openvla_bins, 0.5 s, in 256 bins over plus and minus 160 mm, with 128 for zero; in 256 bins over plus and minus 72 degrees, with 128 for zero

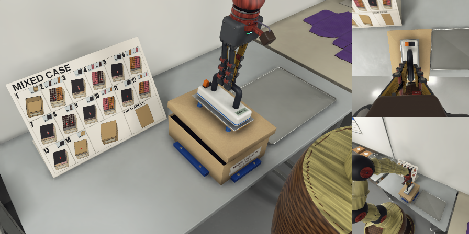R 143 -103 843, -8 72 69, 79 -38 48, 17. Base. Camera 778, -1 -72 -69

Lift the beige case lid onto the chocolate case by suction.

129 128 130 128 128 128 18 128 128 128
